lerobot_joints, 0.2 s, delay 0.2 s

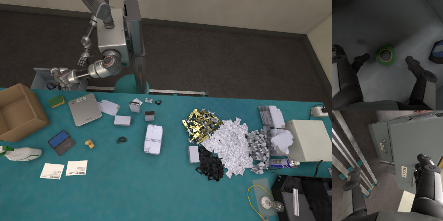R joints 26 58 -70 103 121 -16 -81, 458 -206 499, 34 79 -50, 20 46 87, 126, tips 0 -75 145, 23 74 147, 0 74 147, -23 74 147. L joints 71 -1 -115 49 -128 67 22, 657 93 503, 43 37 -82, 65 -76 0, 85, tips 0 53 145, 23 -99 132, 0 -50 147, -23 -99 132. Torso joints 518. Base. Camera -76 934 1855, -17 -33 -93, -97 20 11
{"right_j1.pos": 25.7, "right_j2.pos": 57.5, "right_j3.pos": -70.1, "right_j4.pos": 102.9, "right_j5.pos": 120.6, "right_j6.pos": -15.5, "right_j7.pos": -80.9, "right_grip.pos": 100, "right_thumb_x.pos": 0.0, "right_thumb_y.pos": -75.4, "right_thumb_z.pos": 145.1, "right_index_x.pos": 23.0, "right_index_y.pos": 73.7, "right_index_z.pos": 146.7, "right_middle_x.pos": 0.0, "right_middle_y.pos": 73.7, "right_middle_z.pos": 146.7, "right_ring_x.pos": -23.0, "right_ring_y.pos": 73.7, "right_ring_z.pos": 146.7, "left_j1.pos": 70.5, "left_j2.pos": -0.5, "left_j3.pos": -114.9, "left_j4.pos": 48.9, "left_j5.pos": -127.7, "left_j6.pos": 67.2, "left_j7.pos": 22.3, "left_grip.pos": 68, "left_thumb_x.pos": 0.0, "left_thumb_y.pos": 52.7, "left_thumb_z.pos": 145.0, "left_index_x.pos": 23.0, "left_index_y.pos": -99.1, "left_index_z.pos": 132.3, "left_middle_x.pos": 0.0, "left_middle_y.pos": -50.2, "left_middle_z.pos": 146.8, "left_ring_x.pos": -23.0, "left_ring_y.pos": -99.1, "left_ring_z.pos": 132.3, "t1.pos": 517.7, "forward.pos": 0.0, "left.pos": 0.0, "turn_left.pos": 0.0}

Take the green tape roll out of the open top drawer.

{"right_j1.pos": 25.7, "right_j2.pos": 57.5, "right_j3.pos": -70.1, "right_j4.pos": 102.9, "right_j5.pos": 120.6, "right_j6.pos": -15.6, "right_j7.pos": -80.9, "right_grip.pos": 100, "right_thumb_x.pos": 0.0, "right_thumb_y.pos": -75.3, "right_thumb_z.pos": 145.1, "right_index_x.pos": 23.0, "right_index_y.pos": 73.6, "right_index_z.pos": 146.8, "right_middle_x.pos": 0.0, "right_middle_y.pos": 73.6, "right_middle_z.pos": 146.8, "right_ring_x.pos": -23.0, "right_ring_y.pos": 73.6, "right_ring_z.pos": 146.8, "left_j1.pos": 68.3, "left_j2.pos": -1.1, "left_j3.pos": -115.2, "left_j4.pos": 45.4, "left_j5.pos": -128.5, "left_j6.pos": 64.9, "left_j7.pos": 21.4, "left_grip.pos": 58, "left_thumb_x.pos": 0.0, "left_thumb_y.pos": 46.9, "left_thumb_z.pos": 145.0, "left_index_x.pos": 23.0, "left_index_y.pos": -102.0, "left_index_z.pos": 129.4, "left_middle_x.pos": 0.0, "left_middle_y.pos": -43.0, "left_middle_z.pos": 146.4, "left_ring_x.pos": -23.0, "left_ring_y.pos": -102.1, "left_ring_z.pos": 129.4, "t1.pos": 517.7, "forward.pos": 0.1, "left.pos": 0.0, "turn_left.pos": 0.0}
